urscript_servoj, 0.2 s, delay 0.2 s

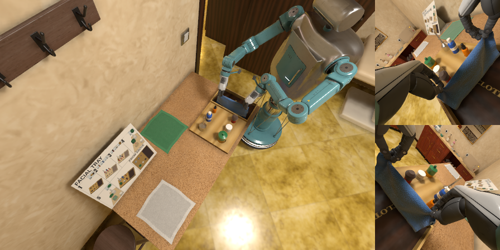R joints 49 11 -44 75 47 -67 -16, 549 -24 136, 0 0 -100, 59 81 0, 0, tips 19 43 123, 21 57 126, 5 51 123. L joints 73 27 -99 117 33 -102 121, 419 116 140, 1 0 -100, -87 -49 0, 0, tips 14 -45 122, 22 -54 125, 2 -51 123. Torso joints 390. Base. Camera 993 707 1223, -12 -45 -89, -97 25 1
servoj([0.8544, 0.1842, -0.7623, 1.3028, 0.8136, -1.1712, -0.2816]) # right
rq_move(255) # right
set_thumb([0.019, 0.043, 0.123]) # right
set_index([0.021, 0.057, 0.126]) # right
set_middle([0.005, 0.051, 0.123]) # right
servoj([1.2731, 0.4778, -1.7281, 2.0360, 0.5748, -1.7794, 2.1099]) # left
rq_move(255) # left
set_thumb([0.014, -0.045, 0.122]) # left
set_index([0.022, -0.054, 0.125]) # left
set_middle([0.002, -0.051, 0.123]) # left
set_torso([0.390])
set_base([0.000, 0.000, 0.0000])

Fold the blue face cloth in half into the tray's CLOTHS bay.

servoj([0.8364, 0.1781, -0.7681, 1.2727, 0.8088, -1.1353, -0.3032]) # right
set_thumb([0.020, 0.075, 0.104]) # right
set_index([0.019, 0.031, 0.112]) # right
set_middle([0.005, 0.043, 0.119]) # right
servoj([1.2463, 0.4715, -1.7444, 2.0091, 0.5425, -1.7567, 2.1146]) # left
set_thumb([0.020, -0.076, 0.104]) # left
set_index([0.019, -0.030, 0.112]) # left
set_middle([0.004, -0.042, 0.118]) # left
set_base([0.000, 0.000, -0.0001])
